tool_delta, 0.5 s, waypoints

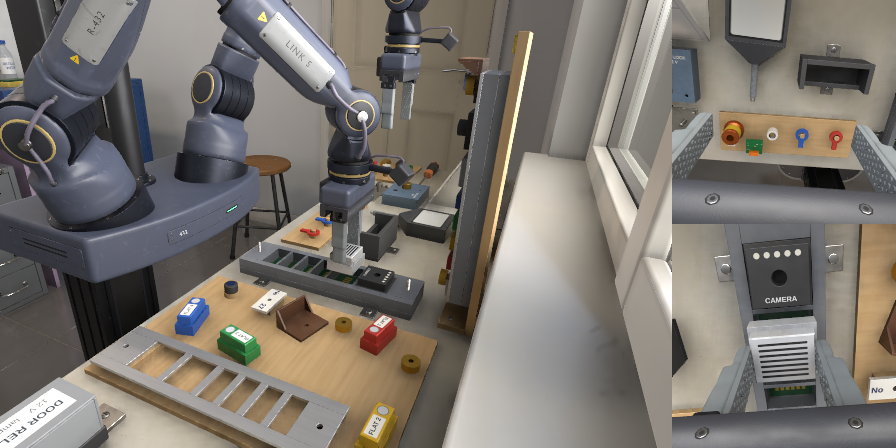R 26 321 636, 0 100 0, -43 0 -91, 47. L 126 146 876, 0 100 0, -43 0 -90, 110. Base. Camera 1149, 1 40 92, 100 -3 0

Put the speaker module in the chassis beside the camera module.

R500500507500500500490 L500500500500500500500 B500500500
